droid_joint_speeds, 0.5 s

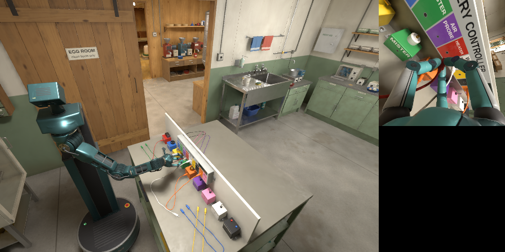R joints -58 39 78 53 -93 21, 279 626 1022, 0 95 -32, 87 16 47, 8, tips 0 -11 151, 12 7 151, -10 6 151. Torso joints 644. Base. Camera 1101 193 1943, -71 43 -56, 50 87 3

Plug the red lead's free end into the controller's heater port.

[-0.03, 0.05, -0.07, -0.04, 0.03, 0.02, 0.91, 0.000, 0.000, 0.000, 0.000, 0.000, 0.000, 0.000, 0.000, 0.000, 0.000, 0.000, 0.000, 0.000]
